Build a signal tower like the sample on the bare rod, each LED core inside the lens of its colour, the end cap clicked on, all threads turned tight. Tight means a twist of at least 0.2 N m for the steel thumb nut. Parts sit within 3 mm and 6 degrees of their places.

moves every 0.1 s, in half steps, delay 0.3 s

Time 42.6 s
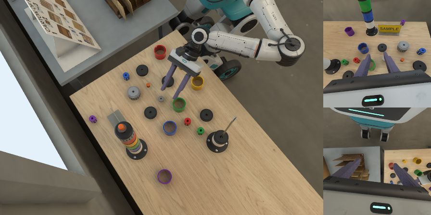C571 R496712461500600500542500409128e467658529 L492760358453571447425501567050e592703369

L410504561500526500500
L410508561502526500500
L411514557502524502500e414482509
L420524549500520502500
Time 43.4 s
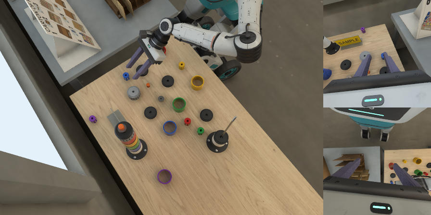C571 R496712461500600500542500409128e467658529 L455764382438571466453500588050e559694369

hold
hold
hold
L500500500
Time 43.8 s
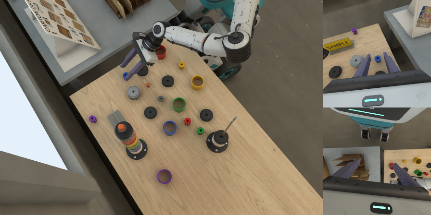C571 R496712461500600500542500409128e467658529 L449770385436571470458500591050e554696369

L496506499
L491518496
L489530494
L491540494e487514501
L493538496e485510503
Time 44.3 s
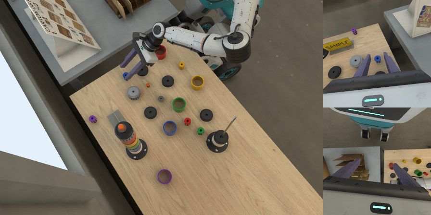C571 R496712461500600500542500409128e467658529 L448770385436571470458500591050e553697370

L496530499
L498518500500500500472
L500510500
hold
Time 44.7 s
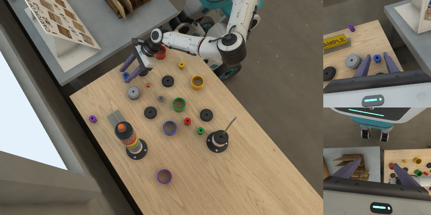C571 R496712461500600500542500409128e467658529 L446779384436571470458500591050e550700370

L500500500
hold
hold
hold
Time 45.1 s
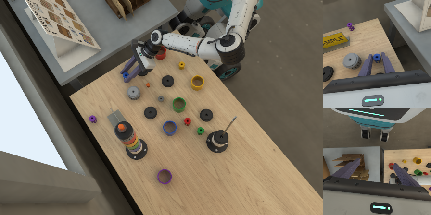C571 R496712461500600500542500409128e467658529 L446780384436571470458500591028e549701370

hold
L500480500
L503454496
L517430485500494500500
L534418472500488500500e546466493
L551418462500484500500e561468492
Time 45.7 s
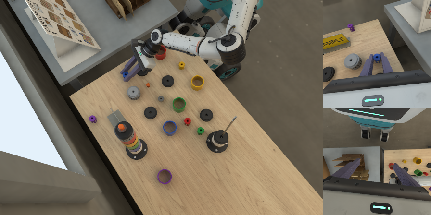C571 R496712461500600500542500409128e467658529 L446777383436571470458500591027e550700370

L561426453500482500500e573480491
L566432446500482500500e577490493
L569436445500482500500
L569436445500480500500
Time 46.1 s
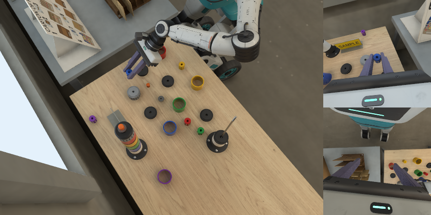C571 R496712461500600500542500409128e467658529 L457758375439570464449500586027e564693368

L571438443500478498500
L571438443500478498500
L571436443498478500500
L571434443498478500500
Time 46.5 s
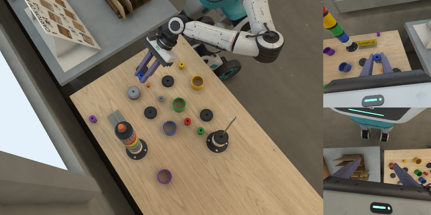C571 R496712461500600500542500409128e467658529 L470746365444570457439499579027e577693368

L569434445500478500500
L569432445500478500500
L569432445498478500500
L571432445498476498500
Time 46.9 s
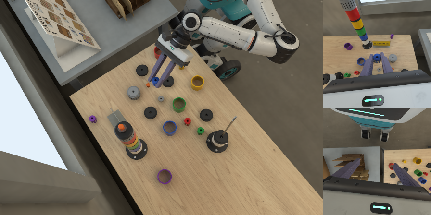C571 R496712461500600500542500409128e467658529 L487730352452571448426499567027e591698369

L570432447500476498500
L568432447500478500500
L570434447498478500500
L571436445498478500500
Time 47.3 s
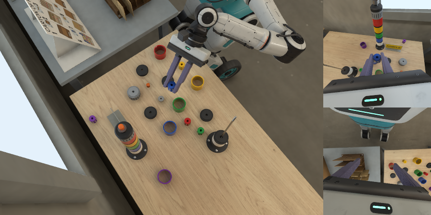C571 R496712461500600500542500409128e467658529 L503715340462571441416500554027e596699370

L571436445500480500500
L573438444500480500500
L573442444498480500500
L573446442498480500500e503482505
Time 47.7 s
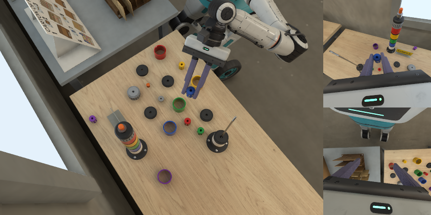C571 R496712461500600500542500409128e467658529 L516703330470571436409499542027e597699371

L575450442498482500500e502486502
L575460444498484500500e505492503
L568478449498486498500e502498500
L551488462498490500500e504504501
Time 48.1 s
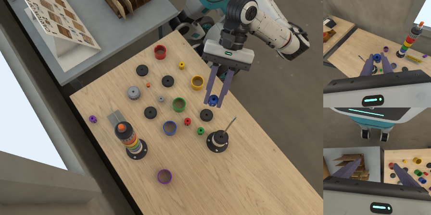C571 R496712461500600500542500409128e467658529 L534689316480571432404499527027e597696371

L532500476500494500500e506508501
L515500487498496500500e504506501
Le500500500
L500500500
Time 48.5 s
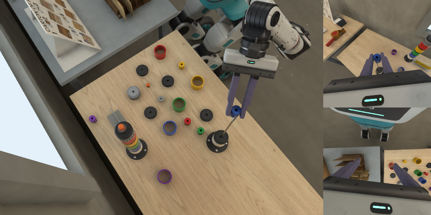C571 R496712461500600500542500409128e467658529 L546686307486571431402499520027e599697372

hold
L500502500
L500512502
L500522502
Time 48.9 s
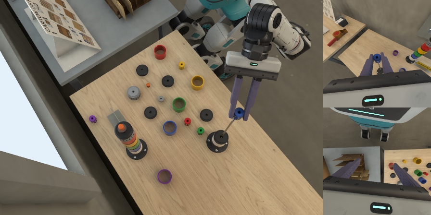C571 R496712461500600500542500409128e467658529 L546686306487570430402500519027e599697372

L500524500
L500526500502500500500
L498540500
L498558500
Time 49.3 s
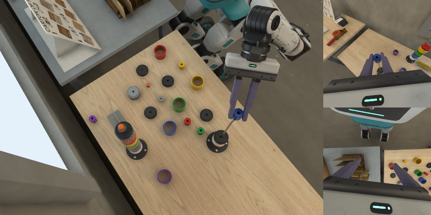C571 R496712461500600500542500409128e467658529 L546689307487570430402500519027e600700372

L500574500
L500586500
L500592500
L500592500
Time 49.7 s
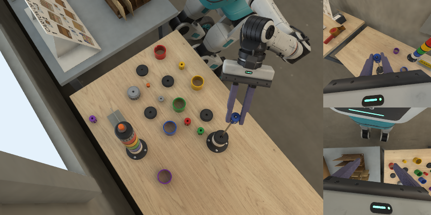C571 R496712461500600500542500409128e467658529 L546699306487571431402500519027e602705372

L500590500
L500590500
L500592500e522542523
L500592502e521542525
